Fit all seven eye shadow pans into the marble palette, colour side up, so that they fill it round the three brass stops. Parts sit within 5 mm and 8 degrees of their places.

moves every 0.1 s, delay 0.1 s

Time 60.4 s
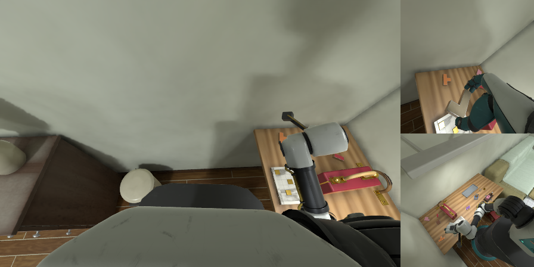C560 R588630312500600500576500565064t514507624i524586625m506586625r490541559l479541553e578620225

R504534460500519500500
R504535459500520499500
R505536458500520499500
R505536459500520500500
R505536459500521500500t501506500
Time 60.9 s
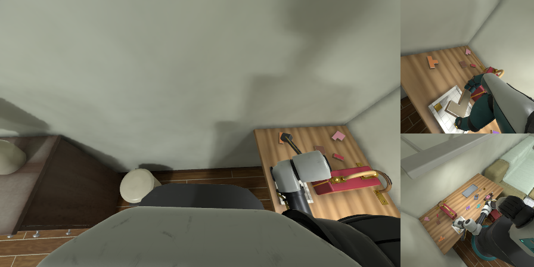C560 R591646294500600501592499539064t514507624i524586625m506586625r490541559l479541553e570617205

R505536461500520500500
R504535465499518500500
R503533471499515500500
R502528482500509499500
R500523491500505499500
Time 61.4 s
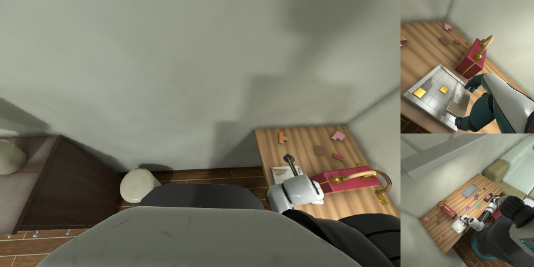C560 R594664276500600500600500509064t515507624i524586625m506586625r490541559l479541553e565613193

R499513499
hold
hold
hold
hold
hold
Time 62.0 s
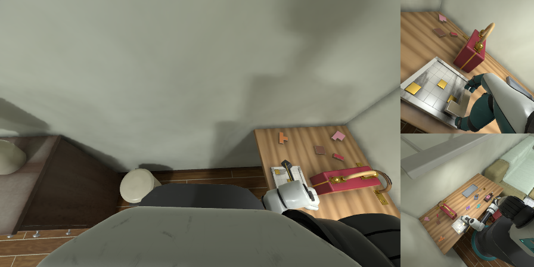C560 R594670273501600501600499505064t515507624i524586625m506586625r490541559l479541553e562613192

R500498501
hold
hold
R499499501
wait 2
R498505501
R497510501500501501500
R497509501
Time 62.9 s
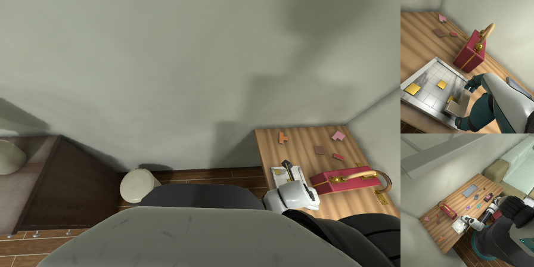C560 R594671273501600501600499505064t515507624i524586625m506586625r490541559l479541553e562613192

R499504501
R499502501
R499503501
R498503500t502506500
hold
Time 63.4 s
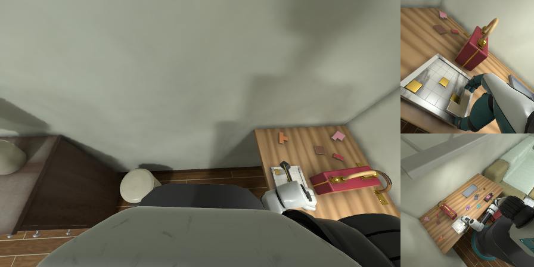C560 R594674273500600501600500504064t515507624i524586625m506586625r490541559l479541553e560614193

R498500499
hold
hold
hold
R499499501t500503500i500498500m500498500
Rt499500500i500499500m500499500
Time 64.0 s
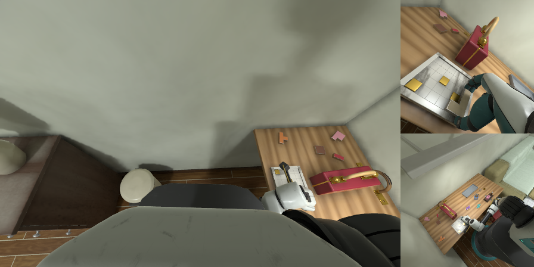C560 R593675273500600501600500504065t516507624i524587625m506587625r490541559l479541553e560614192

Rt500498500i500502500m500502500
Rt500496500i500504500m500504500
Rt500495500i500505500m500505500
hold
Rr500500501l500500501
Rr500500502l500498503
Rt499500500l500499504
